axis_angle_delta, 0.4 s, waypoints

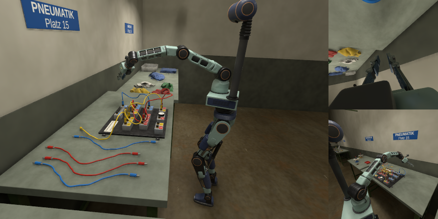R 806 232 1106, 66 -36 -66, 48 88 0, 28. Base. Camera -94 1470 1445, 35 -86 -38, -92 -39 4

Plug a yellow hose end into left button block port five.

position: 0.0 0.0 0.0
base: -0.5 3.2 0.0
